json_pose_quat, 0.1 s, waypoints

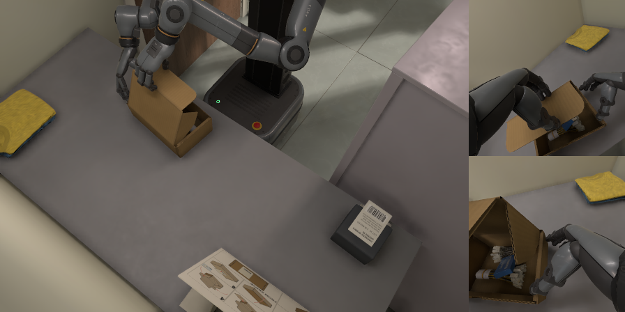R 562 -98 74, 2 70 -72, 90 -32 -29, 96, tips 17 -11 121, 29 104 124, 6 107 125, -18 107 121. L 570 -5 223, -6 -5 -100, -99 13 5, 47, tips 17 -5 124, 26 -68 122, 6 -69 121, -15 -73 121. Base. Camera 1023 601 1146, -37 -26 -89, -59 81 1
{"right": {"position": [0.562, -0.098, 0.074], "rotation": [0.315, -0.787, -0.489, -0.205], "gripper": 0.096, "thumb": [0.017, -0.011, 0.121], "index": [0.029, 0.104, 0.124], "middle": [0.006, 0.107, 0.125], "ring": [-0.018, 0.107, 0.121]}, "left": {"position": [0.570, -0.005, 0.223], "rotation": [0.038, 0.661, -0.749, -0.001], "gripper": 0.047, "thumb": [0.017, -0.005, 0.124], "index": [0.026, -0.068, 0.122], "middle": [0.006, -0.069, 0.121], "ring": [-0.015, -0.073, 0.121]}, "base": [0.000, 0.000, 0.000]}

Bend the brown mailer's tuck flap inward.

{"right": {"position": [0.568, -0.098, 0.070], "rotation": [0.316, -0.788, -0.488, -0.202], "thumb": [0.005, -0.006, 0.121], "index": [0.030, 0.107, 0.123]}, "left": {"position": [0.599, -0.008, 0.232], "rotation": [0.074, 0.660, -0.746, -0.043], "gripper": 0.029, "thumb": [0.018, -0.027, 0.122], "index": [0.026, -0.070, 0.124], "middle": [0.006, -0.075, 0.124], "ring": [-0.014, -0.071, 0.121]}}
